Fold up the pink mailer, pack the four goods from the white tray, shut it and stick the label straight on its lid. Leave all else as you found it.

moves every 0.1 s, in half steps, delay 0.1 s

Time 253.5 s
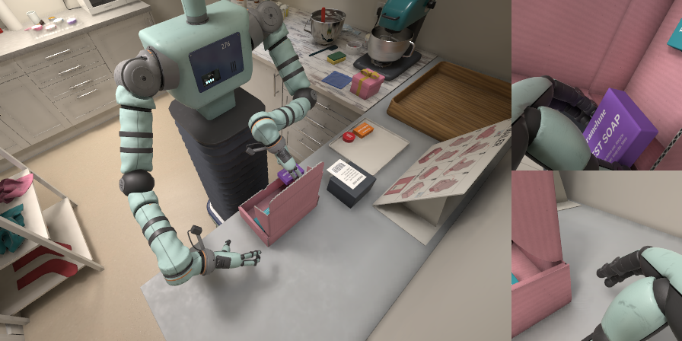C552 R474674309530573562591497459081t513490603i518589604m503589605e397639349 L514667368525595519441499581048t512493605i517433605m504432605e534642441

L494538427
L505562452
L508572479
L506570497
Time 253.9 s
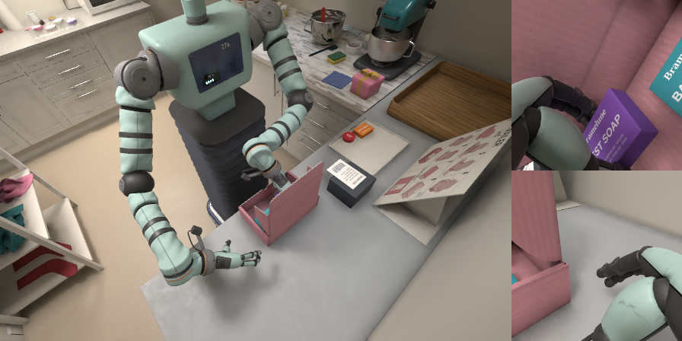C552 R475674309530573562591497459081t513490603i518589604m503589605e397639349 L512678354525595520438500578048t512493605i517432605m504432605e528635427

L504552504e499498499
R500496503 L504528504
L504510502
hold
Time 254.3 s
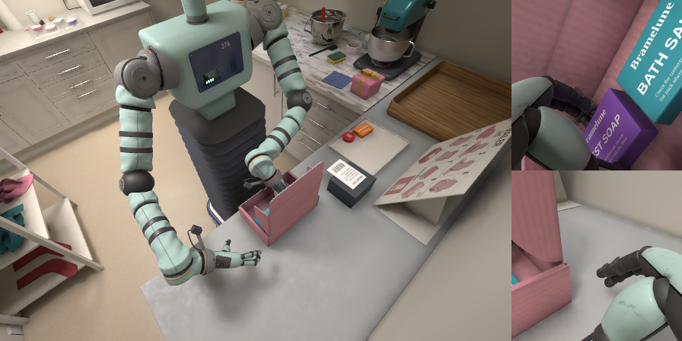C552 R475674309530573562591497459081t513490603i518589604m503589605e397639349 L513688354525595519438500578048t512493605i517433605m504432605e527634427

hold
hold
Lt501488499i500506500m499505499
hold
L500496506
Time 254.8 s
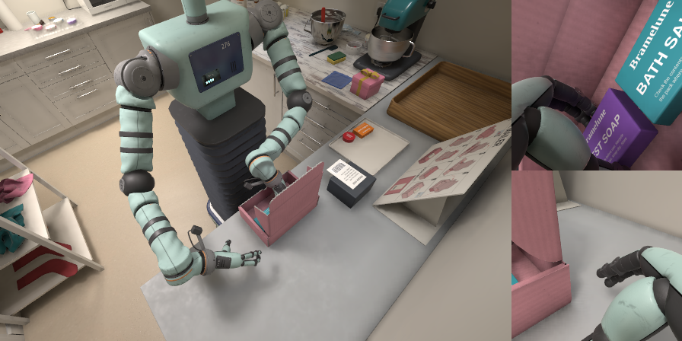C552 R475674309530573562591497459081t513490603i518589604m503589605e397639349 L513688354524595519438500578048t512492605i517432606m504432605e527634427

L501496507
hold
hold
hold
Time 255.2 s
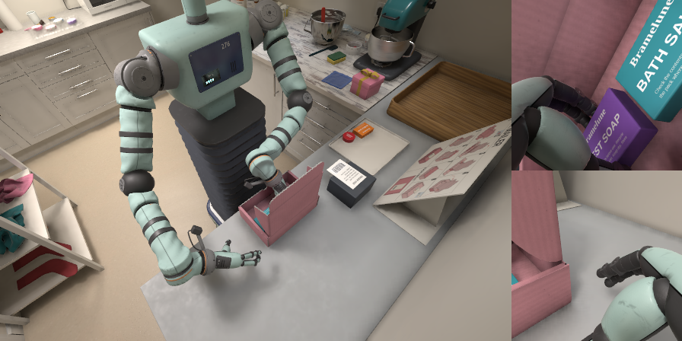C552 R475674309530573562591497459081t513490603i518589604m503589605e397639349 L513688354524595519438500578048t513492605i518432606m503432605e528635427

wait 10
Le488512505
Le471532518
L500498503e455544524
Le448542526
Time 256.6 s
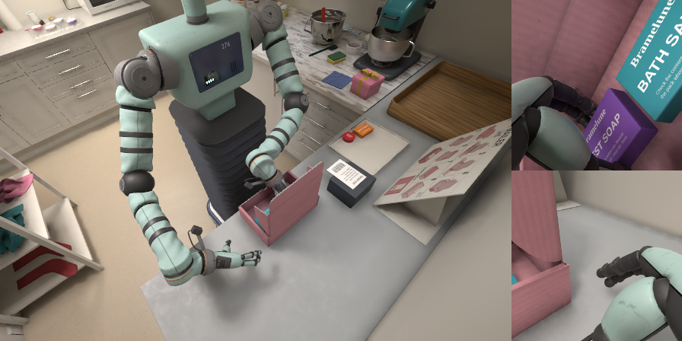C552 R475674309530573562591497459081t513490603i518589604m503589605e397639349 L513688354524595519438500578048t513492605i518432606m503432605e525638430

Le443538524
Le454526517
Lt499488499i500507499
hold
